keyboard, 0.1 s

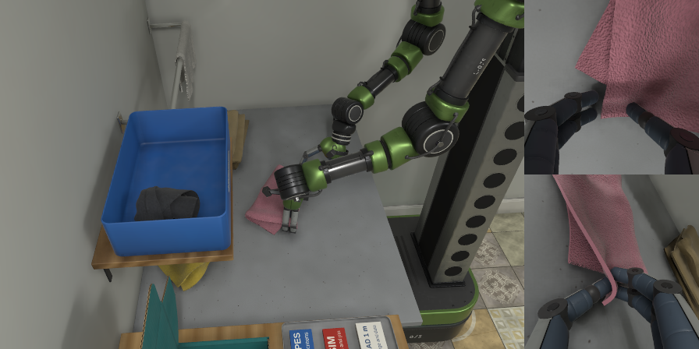R 106 975 1049, -78 60 -19, -62 -65 44, 0, tips 0 -6 141, 12 7 144, -12 6 144. L 54 982 845, -4 100 0, 20 1 98, 33, tips 0 26 145, 12 -24 146, -12 -24 146. Base. Camera 1001, -2 68 73, 100 3 0

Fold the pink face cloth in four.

L> w1 x11 thumb 0 5 3 index 0 -4 2 middle 0 -3 2
